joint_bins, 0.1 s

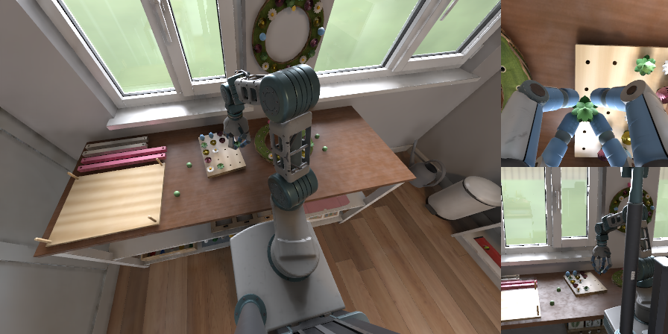R joints 9 -29 12 111 0 56 -34, 555 94 901, 1 1 -100, 58 81 1, 26, tips 0 -22 156, 23 0 157, 0 23 157, -22 0 157. Torso joints 529. Base. Camera 10 148 1490, 56 -12 -82, -21 -98 0

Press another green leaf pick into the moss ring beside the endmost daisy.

136 129 125 131 129 127 116 18 128 128 128 128 128 128 128 128 128 128 128 128 128 128 128 128
